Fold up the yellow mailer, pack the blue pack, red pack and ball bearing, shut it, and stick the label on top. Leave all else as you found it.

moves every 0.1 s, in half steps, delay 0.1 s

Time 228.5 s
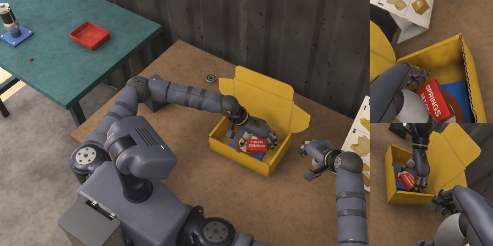C549 R565794453494598516466482592062t515508624i521585625m504585625r487586622l472588609e566768348 L530827498499600500402499517096t515511624i521394624m504395625r487395622l472398603e430767521

L498438500
L477430506500494500500e472456507
L441438514500486500500e440450516
L411454523500480500500
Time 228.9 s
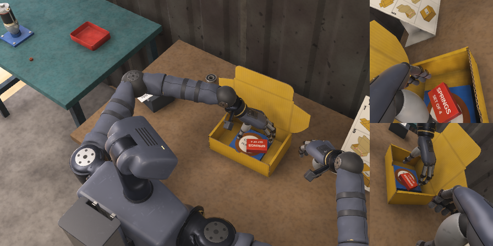C549 R565794453494598517466482592062t515508624i521585625m504585625r487586622l472588609e566768348 L526814499500600501401500514096t515510624i521396624m504395625r487395622l472397603e427761521

L393474530500476500500
L389488542498472502500
L394496551498468502500e387492507
L400500562500466500500e395494498
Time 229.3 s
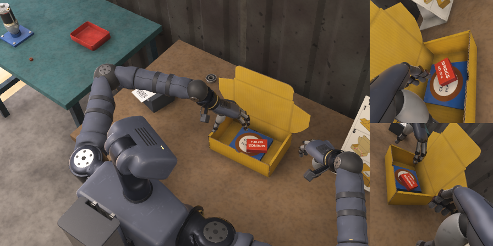C549 R565794453494598517466482592062t515508624i521585625m504585625r487586622l472588609e566768348 L503808507500600500400500494096t515510624i521396624m504395625r487395622l472397603e405755526

L408506573500466502500e404504493
L420510588500464502500e420510490
L434516598500462502500e441510490
L451518607500462502500
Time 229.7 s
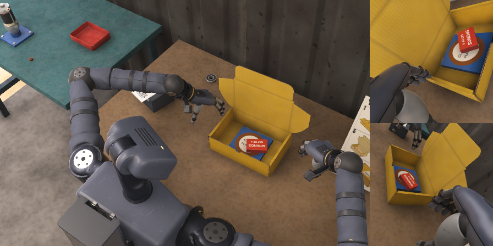C549 R565794453494598517466482592062t515508624i521585625m504585625r487586622l472588609e566768348 L484810525500600500406500467096t515510624i521396624m504395625r487395622l472397603e383755525

L468518612502464500500
L482520615502464500500
L496520615500466500500
L510518617502468500500e543500509
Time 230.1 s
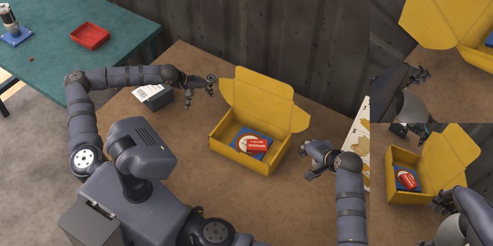C549 R565794453494598517466482592062t515508624i521585625m504585625r487586622l472588609e566769348 L478814550500600500419500442096t515510624i521396624m504395625r487395622l472397603e378758524

L520514617502468500500
L529510615502468500500
L537510612502470500500
L543506603502474500500
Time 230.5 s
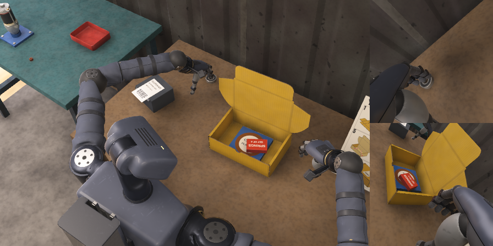C549 R565794453494598517466482592062t515508624i521585625m504585625r487586622l472588609e566768348 L483817576499600499435499424096t515510624i521396624m504395625r487395622l472397603e391760526

L543504591502478500500
L539500578502480498500
L524500547504488499500
hold
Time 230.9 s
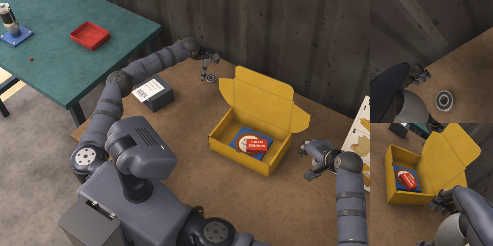C549 R565794453494598516466482592062t515508624i521585625m504585625r487586622l472588609e566768348 L491818594500600499448499414096t515510624i521396624m504395625r487395622l472397603e413764526

R498498500 L504498501502500500500
hold
hold
hold
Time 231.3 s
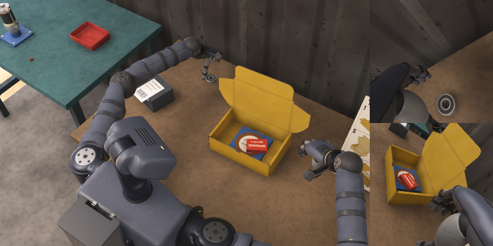C549 R565794453494598517466482592062t515508624i521585625m504585625r487586622l472588609e566768348 L492818595499600500449500414096t515510624i521396624m504395625r487395622l472397603e416765525

hold
L500524502t500497501i500508501m500505500r500505500l500504502e504506499
L504550503e508520499
L504552501t500494501i500507501m500505500r500505500e507524497
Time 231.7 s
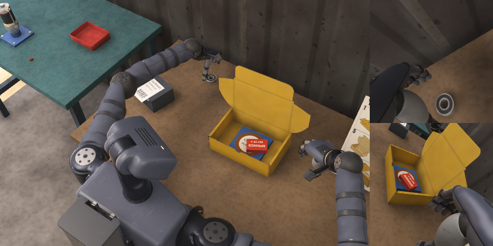C549 R565793453494598517466482592062t515508624i521585625m504585625r487586622l472588609e566768348 L492822595499600500449500414095t515509624i521401625m504398625r487398622l472399604e416765525

L502542500i500505500m500505500r500505500l500498499e503520496
L500536500t500496500i500505500m500505500r500505500e503518496
L500532500t500497500m500505500r500505500l500494497e505514497
L500520500t500497500i501504500m500505500r500505500e502510498
